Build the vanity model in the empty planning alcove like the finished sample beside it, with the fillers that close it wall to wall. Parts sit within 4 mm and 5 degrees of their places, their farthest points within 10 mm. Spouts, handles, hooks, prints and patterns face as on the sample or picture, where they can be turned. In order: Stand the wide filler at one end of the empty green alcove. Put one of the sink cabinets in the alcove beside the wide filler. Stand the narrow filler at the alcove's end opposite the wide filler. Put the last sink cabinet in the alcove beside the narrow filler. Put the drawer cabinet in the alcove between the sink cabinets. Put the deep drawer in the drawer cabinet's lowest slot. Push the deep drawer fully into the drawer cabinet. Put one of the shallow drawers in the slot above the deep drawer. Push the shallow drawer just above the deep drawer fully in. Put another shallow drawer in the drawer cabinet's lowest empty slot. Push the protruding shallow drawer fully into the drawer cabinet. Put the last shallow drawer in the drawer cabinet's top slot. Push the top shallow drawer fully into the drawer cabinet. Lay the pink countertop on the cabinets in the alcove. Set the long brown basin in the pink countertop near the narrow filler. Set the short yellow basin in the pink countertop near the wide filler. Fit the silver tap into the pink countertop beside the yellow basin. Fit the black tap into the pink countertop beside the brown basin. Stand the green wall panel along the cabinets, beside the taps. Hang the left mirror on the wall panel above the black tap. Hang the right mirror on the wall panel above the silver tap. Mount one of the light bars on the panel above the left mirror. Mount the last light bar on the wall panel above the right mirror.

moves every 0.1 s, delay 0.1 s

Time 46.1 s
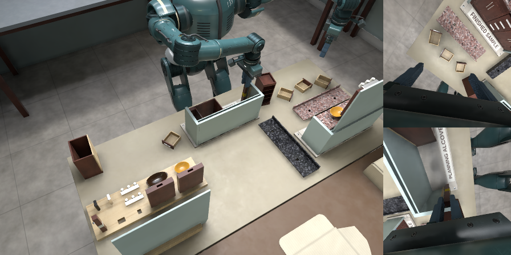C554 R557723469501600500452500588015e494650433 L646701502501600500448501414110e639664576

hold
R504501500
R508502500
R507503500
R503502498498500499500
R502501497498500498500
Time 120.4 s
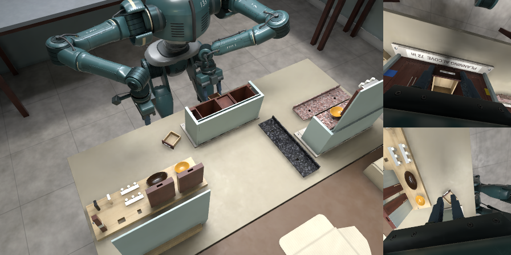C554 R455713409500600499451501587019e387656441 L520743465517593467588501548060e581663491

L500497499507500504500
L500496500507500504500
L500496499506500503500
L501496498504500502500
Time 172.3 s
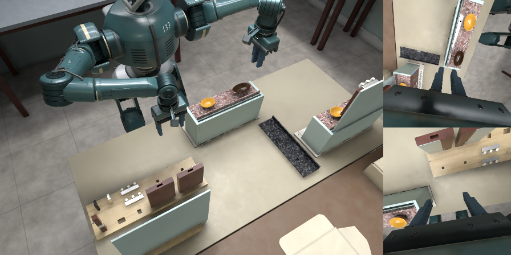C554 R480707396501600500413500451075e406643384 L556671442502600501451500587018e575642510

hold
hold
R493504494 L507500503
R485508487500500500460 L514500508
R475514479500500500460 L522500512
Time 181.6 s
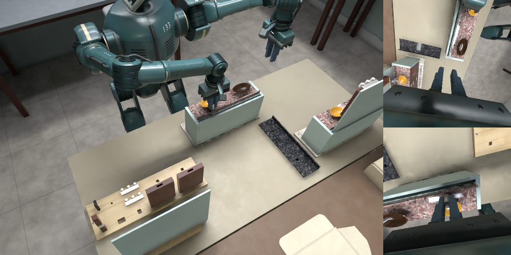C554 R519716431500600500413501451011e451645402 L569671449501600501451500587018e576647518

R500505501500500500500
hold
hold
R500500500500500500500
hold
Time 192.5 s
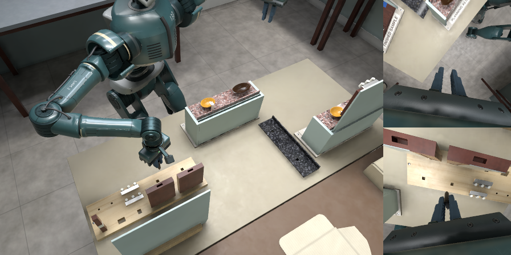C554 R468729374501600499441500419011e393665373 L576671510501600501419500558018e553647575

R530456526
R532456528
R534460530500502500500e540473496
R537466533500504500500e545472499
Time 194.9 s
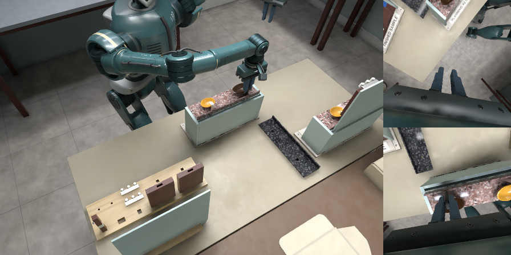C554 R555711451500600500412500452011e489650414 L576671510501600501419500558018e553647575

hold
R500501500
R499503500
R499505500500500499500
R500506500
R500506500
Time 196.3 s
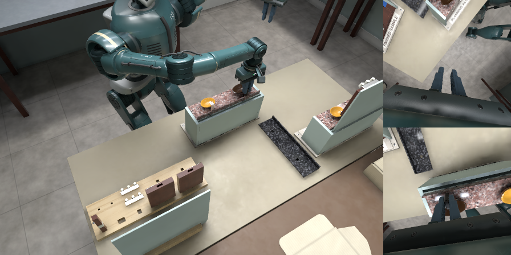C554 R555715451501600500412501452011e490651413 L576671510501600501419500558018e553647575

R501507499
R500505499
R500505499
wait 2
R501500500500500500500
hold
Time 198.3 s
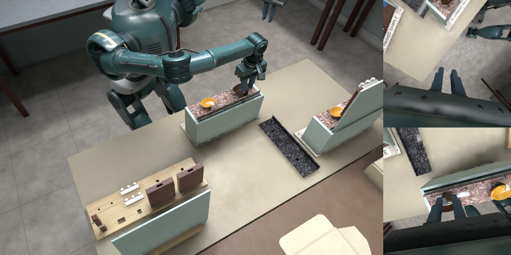C554 R553707446502600501410502456028e486647409 L576671510501600501419500558018e553647575

R469493446502517499500
R469494446503517500500e458493461
R469494446503518500500
R469493446502518500500
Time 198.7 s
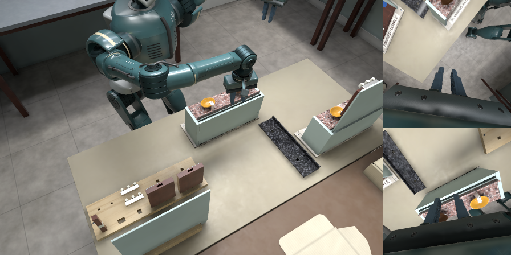C554 R540703424504600504402505479032e470644391 L576671510501600501419500558018e553647575

R469493446502518499500
R469493446502518499500
R468494447503518500500
R469494446503517500500e458503485
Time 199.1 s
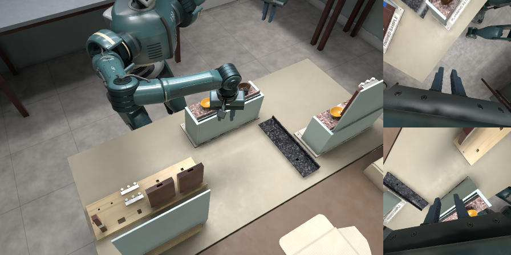C554 R527700400507600507400507507032e450644378 L576671510501600501419500558018e553647575

R469493446502517499500e461502489
R469493446502518499500e463504491
R469493446502518500500e468507493
R470493446502518500500e472505496
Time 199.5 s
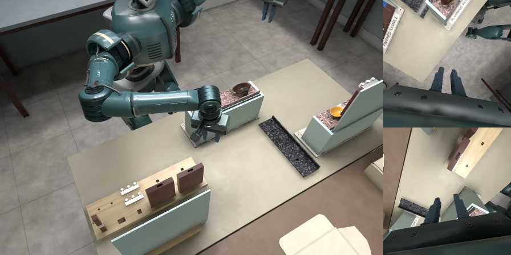C554 R513697377510599509406507533032e433646372 L576671510501600501419500558018e553647575

R470493446502517499500e476505497
R469493446502517499500e479505498
R469493446502518499500e483504499
R470494446502518499500e490503499
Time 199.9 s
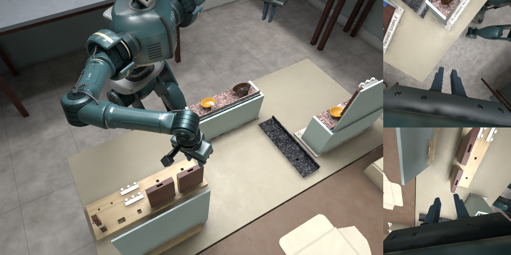C554 R500694353514599509418506557032e422649371 L576671510501600501419500558018e553647575

R470493446502517499500e495502500
R470494446502517500500
R470493447502517500500
R474494454501515499500
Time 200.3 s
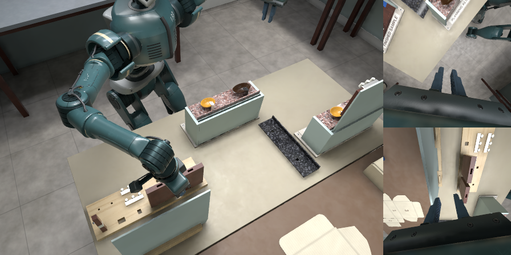C554 R487691329518598509436504577032e420650370 L576671510501600501419500558018e553647575

R482496466500511499500
R489497479500507500500
R496499491
R500500497
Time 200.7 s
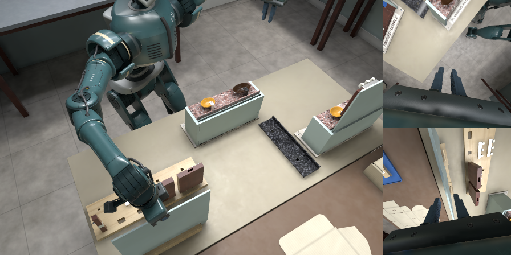C554 R478689314521598508451503587032e426650370 L576671510501600501419500558018e553647575

hold
hold
hold
R500507501500501500500
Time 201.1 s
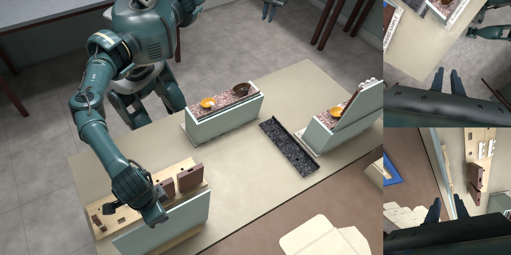C554 R478689313520598507451503587032e427650371 L576671510501600501419500558018e553647575

R500515501
R501520501
R502521502
R502521501
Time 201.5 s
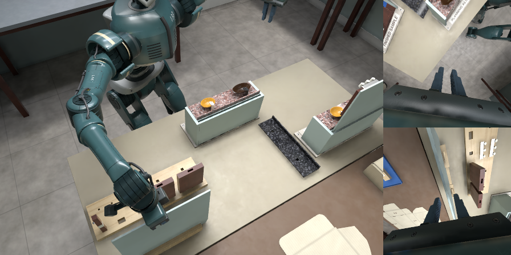C554 R478695313520598507452503587032e425652370 L576671510501600501419500558018e553647575

R502520501
R502518501
R501515501
R501509500
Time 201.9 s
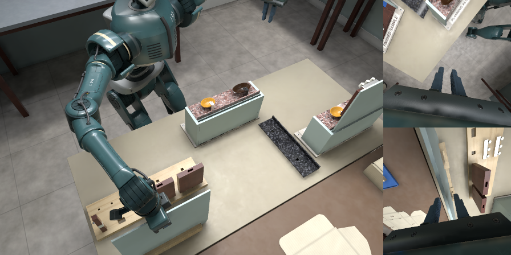C554 R479703314520598507452503588032e423656369 L576671510501600501419500558018e553647575

R501503500500500500468
hold
R500500500
hold
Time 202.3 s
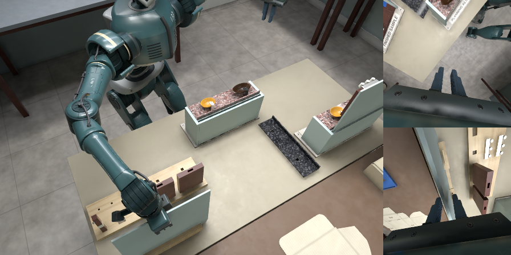C554 R479706314520598507452503588021e423657369 L576671510501600501419500558018e553647575

hold
hold
R500499500
R500493500
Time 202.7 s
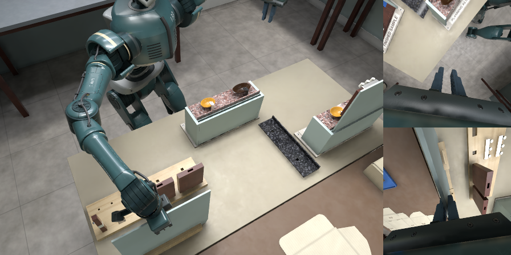C554 R479706314520598508452503587006e423657369 L576671510501600501419500558018e553647575

R500485500
R501480500
R501478501
R502478504
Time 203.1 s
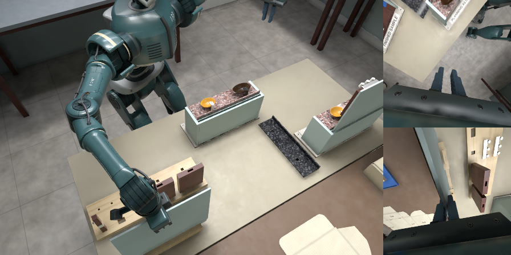C554 R479701314520598508452503587006e424655369 L576671510501600501419500558018e553647575

R505477509
R510471520e494484503
R516463530
R518458536
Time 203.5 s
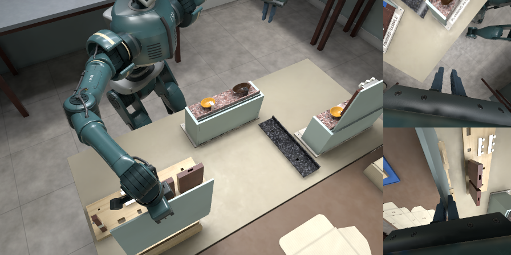C554 R482690318520598507452503588006e423650370 L576671509501600501419500558018e553647575

R519456537
R520456538501500500500
R521457539
R522461541
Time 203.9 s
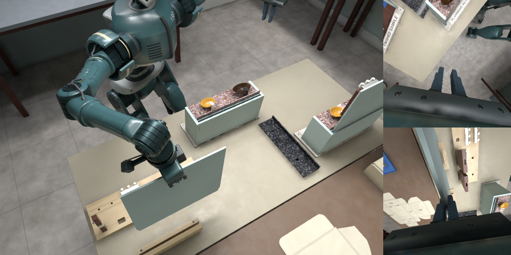C554 R490672334520598508452503588006e422642373 L576671509501600501419500558018e553647575

R523466544
R525473548e509482509
R526481550e510483509
R527489552501500500500e512487507
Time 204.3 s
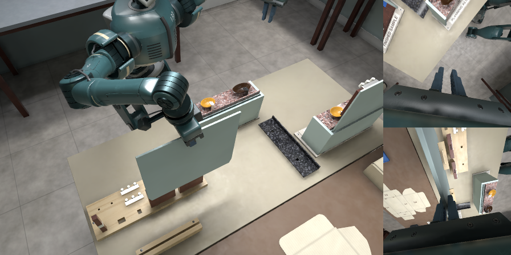C554 R500657353520598508452503588006e426635376 L576671509501600501419500558018e553647575

R528495553e514490506
R528498554e517490508
R528499554e520490509
R528499554e523489511
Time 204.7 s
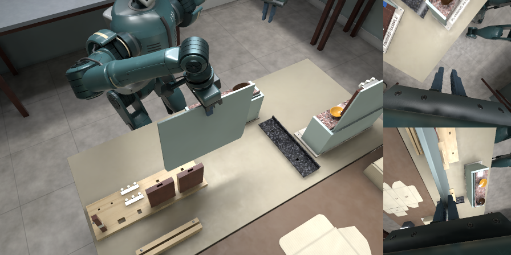C554 R511655377520598509452502588006e432630379 L576671509501600501419500558018e553647575

R528499553e526488514
R528499553501500500500e528488516
R528499554e530489518
R528500553e531489521
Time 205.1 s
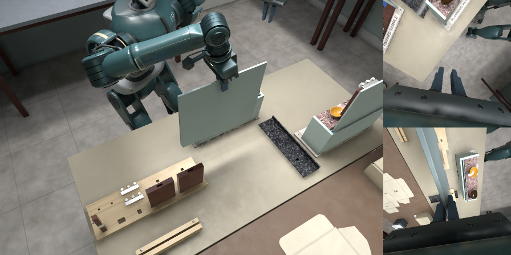C554 R523654400519598510452501588006e442625385 L576671510501600501419500558018e553647575

R528500553e532490524
R526499550e531492525
R523501545e527495524
R515509532e518499515
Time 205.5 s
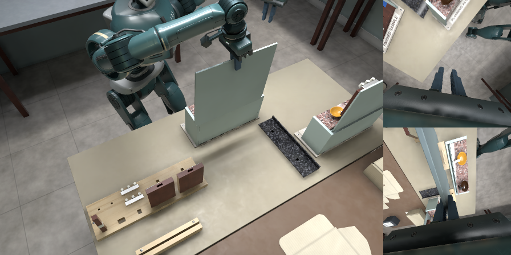C554 R535655423519598510452501588006e456621396 L576671510501600501419500558018e553647575

R507516519e509502505
R501519508e503504498
R499517503e501505496
R499511501e500503496
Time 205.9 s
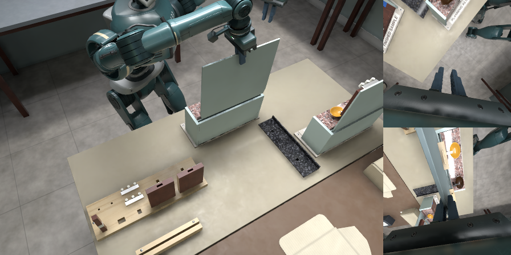C554 R539661433519598510452501588006e461621399 L576671510501600501419500558018e553647575

R499504500e500501498
hold
hold
hold
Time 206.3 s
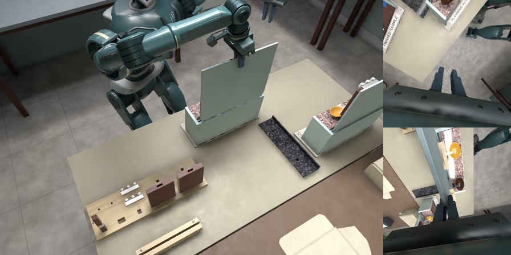C554 R539664434519598510452501588006e461622398 L576671510501600501419500558018e553647575

R502499503501500503500
R503499506501499504500
R503502506501499503500
R501503502
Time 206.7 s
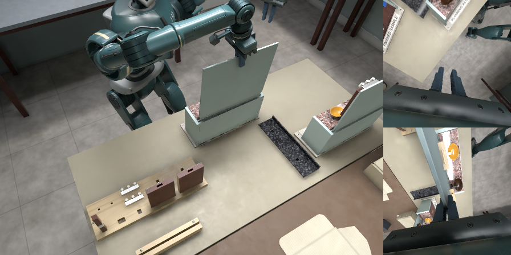C554 R540664435515598511451498587006e463622400 L576671510501600501419500558018e553647575

R499502501
R498501502
R498500503
R498500504
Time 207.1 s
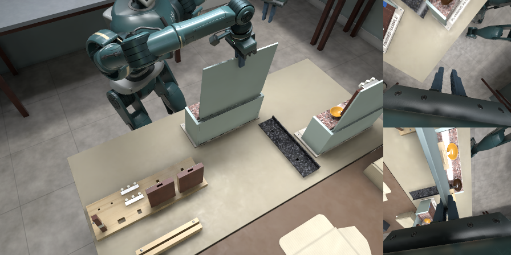C554 R540665436516598511451498587006e464623400 L576671509501600501419500558018e553647575

R498501504500500501500
R497501504
R497503500501500501500
R497504497502500500500
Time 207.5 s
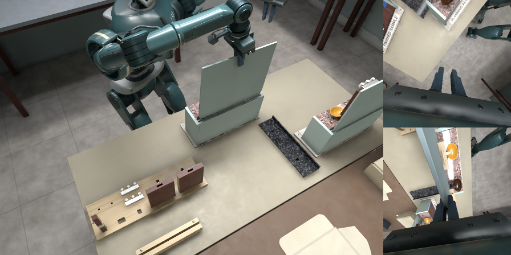C554 R539665437517598510452499587006e463622400 L576671510501600501419500558018e553647575

R497505495503500500500
R497505496502500500500
R498505498
hold
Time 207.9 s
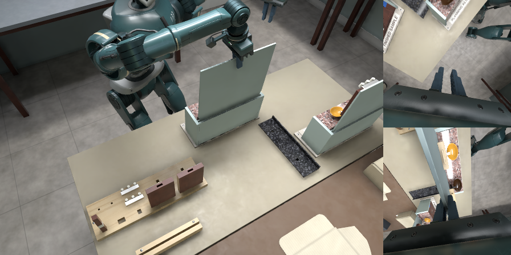C554 R538666436518598512451498587006e461623397 L576671510501600501419500558018e553647575

hold
hold
R500501498
R501497497
R501494497
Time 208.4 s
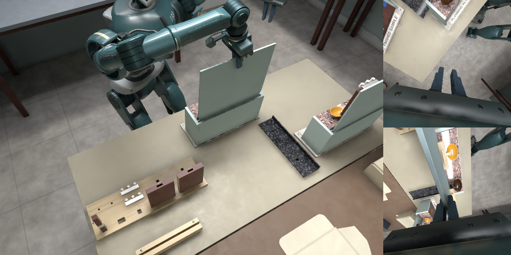C554 R538666435518598513451498587006e461623397 L576671510501600501419500558018e553647575

R501491498
R501492499
hold
R500499500
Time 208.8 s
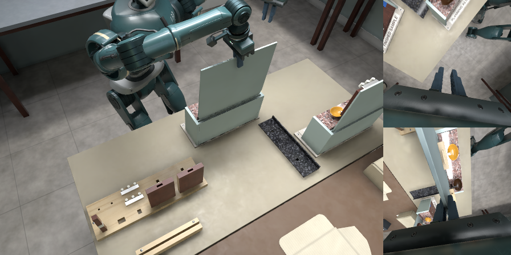C554 R538664434517598513451497587006e461623397 L576671510501600501419500558018e553647575

hold
R500499501
R503500502499500501500
R506501503498500502500
R505503502498500501500
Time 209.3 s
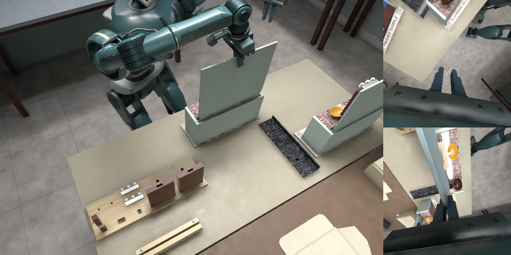C554 R539664435517598512451497587006e462623398 L576671509501600501419500558018e553647575

R502504501
R499503501
R498501502
R498499504
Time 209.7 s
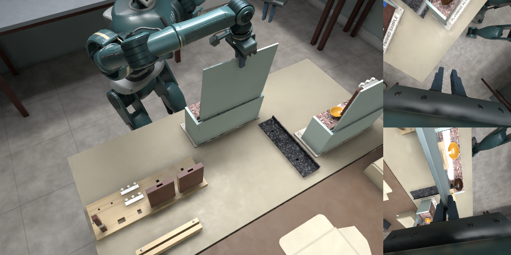C554 R540665435516598511452498587006e464623399 L576671509501600501419500558018e553647575

R498499504
R497500505
R496501505
R497502501
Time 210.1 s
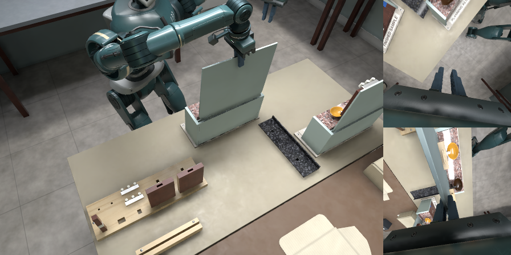C554 R539665437517598510452500588006e463622400 L576671510501600501419500558018e553647575

R498504495502500500500
R498505494502500500500
R498505495501500500500e495500496
hold
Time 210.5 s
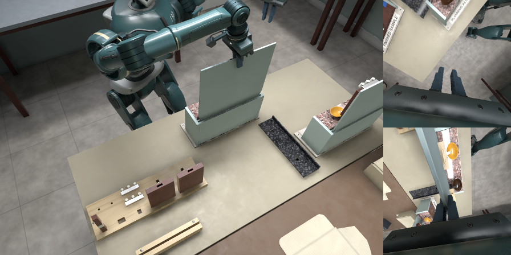C554 R538666436518598512452498587006e461623397 L576671510501600501419500558018e553647575

R499505498
hold
hold
R500501498
R501498497
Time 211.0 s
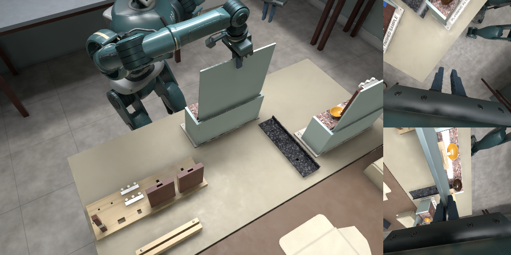C554 R538666435518598512451498587006e461623397 L576671510501600501419500558018e553647575

R501494497
R501491498500500499500
hold
R500497500
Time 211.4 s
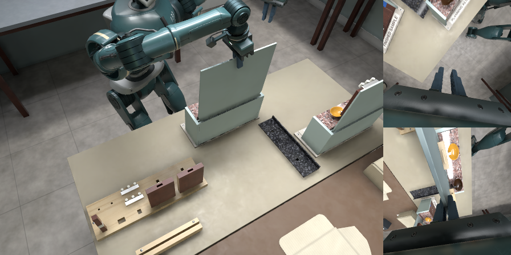C554 R538664434518597512451498587006e460622397 L576671510501600501419500558018e553647575

hold
hold
R504499500498500502500
R508500500497500503500
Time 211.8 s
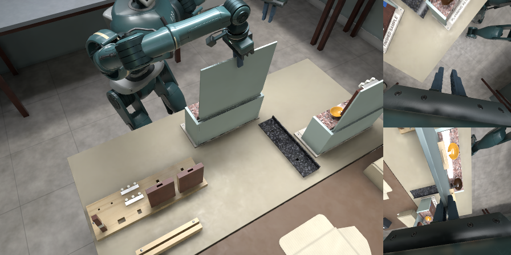C554 R538664434519597512452498587006e460622397 L576671510501600501419500558018e553647575

R507503501
R502504501
R498503502
R497501504
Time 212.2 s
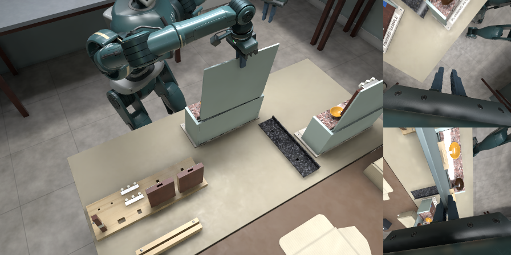C554 R541665435517598510452499587006e464622400 L576671510501600501419500558018e553647575

R497500505500500501500
R497500505
R497500506
R496500507
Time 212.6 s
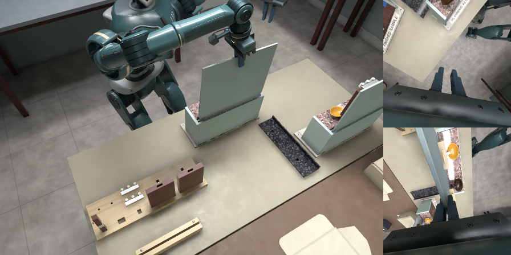C554 R539665436516598509452500588006e463622400 L576671510501600501419500558018e553647575

R497502502502499500500
R499505495
R499505492502500500500
R498505494501500500500
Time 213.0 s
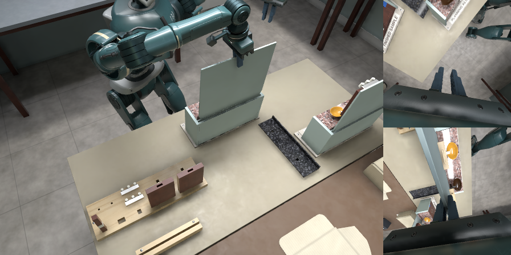C554 R539666436518598512451499587006e462622399 L576671510501600501419500558018e553647575

R498505497
hold
hold
hold
R500501497
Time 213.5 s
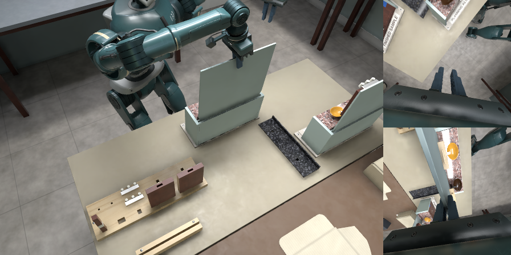C554 R538666436519598512451498587006e461623397 L576671510501600501419500558018e553647575

R500497496
R501493496
R501491498
R501493500500500499500
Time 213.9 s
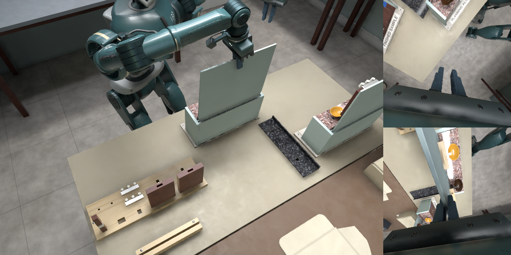C554 R538665434518598512451498587006e461623397 L576671509501600501419500558018e553647575

hold
hold
hold
R502500502498501501500
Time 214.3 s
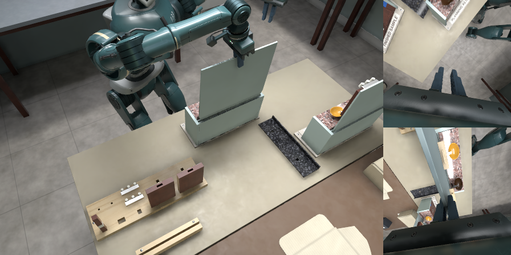C554 R539663434519598512451498587006e461622398 L576671509501600501419500558018e553647575

R504502503497501502500
R504503503
R502504501499500500500
R499503500
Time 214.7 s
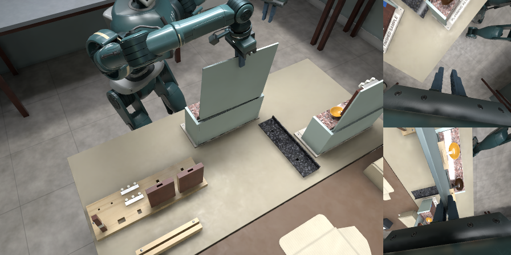C554 R540665435517598509452500588006e463622400 L576671510501600501419500558018e553647575

R498501502
R498500503
R498500504
R498501503
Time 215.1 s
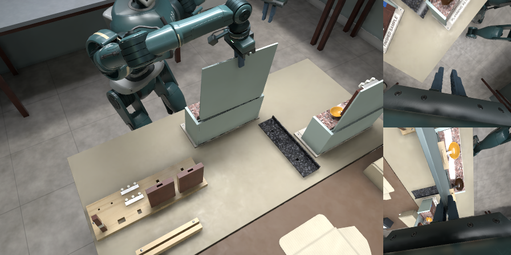C554 R540665436518598509452501588006e463622399 L576671510501600501419500558018e553647575

R498501502
R498503499
R497504496501499500500
R497506495501499500500
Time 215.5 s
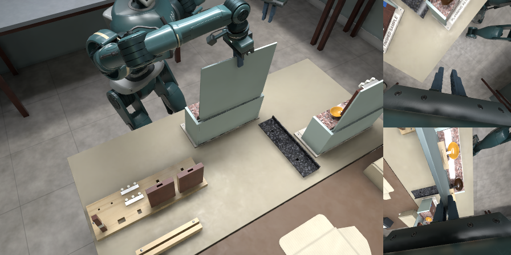C554 R539666436519598509452501588006e462622399 L576671510501600501419500558018e553647575

R497505497501500500500
R498504499
hold
hold
